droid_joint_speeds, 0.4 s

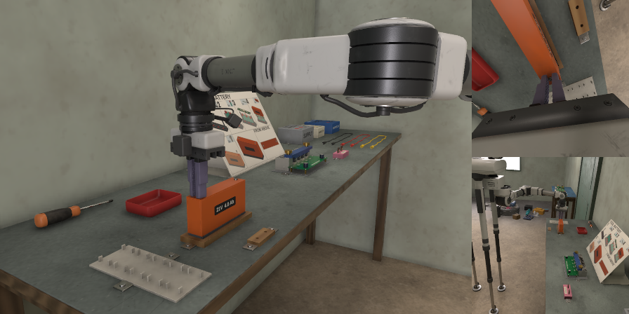R joints -70 93 91 91 87 89 82, 744 230 105, 0 0 -100, -97 22 0, 8. Torso joints 635. Base. Camera 318 763 323, 52 -82 -22, -85 -53 -1

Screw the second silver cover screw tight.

[0.01, -0.02, -0.01, -0.01, 0.02, 0.02, 2.21, 1.00, 0.004, 0.000, 0.000, 0.000]
